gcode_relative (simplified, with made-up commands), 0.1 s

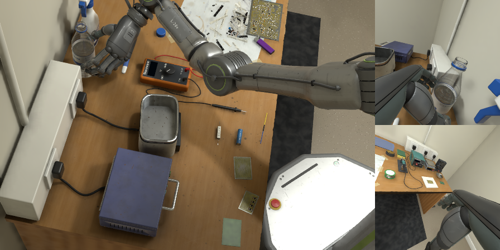R 688 -495 182, 0 0 -100, 100 0 0, 114, tips 18 -13 147, 25 124 148, 5 125 149, -15 125 145, -33 123 122. L 743 598 91, 44 62 -65, 81 -58 0, 85, tips 18 -4 148, 25 -107 149, 5 -108 149, -14 -108 144, -33 -109 129. Camera -138 1027 1391, 35 -36 -86, -57 -82 11

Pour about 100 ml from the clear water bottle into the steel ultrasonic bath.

T2 G91 G1 X3.3 Y3.9 Z-3.1 A0.0 B0.0 C0.0 S84.8
